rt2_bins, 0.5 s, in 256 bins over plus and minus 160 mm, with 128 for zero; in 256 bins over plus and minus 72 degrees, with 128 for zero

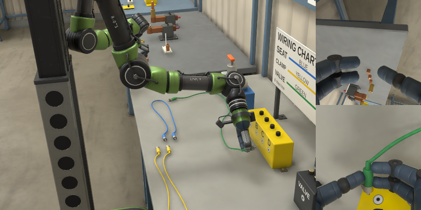R 522 -352 58, 15 -26 -95, 19 96 -23, 7, tips 0 -12 128, 12 12 130, -12 11 130. L 236 483 133, 28 47 -83, -96 19 -22, 23, tips 0 21 129, 12 -19 130, -12 -19 130. Base. Camera 95 -1501 849, 10 89 -45, 99 -14 -5

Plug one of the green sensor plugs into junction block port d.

0 140 128 122 124 142 137 255 128 125 131 128 130 129 128 131 129 128 128 128 128 128 128 207 128 128 128 128 128 128 128 128 128 128 128 128
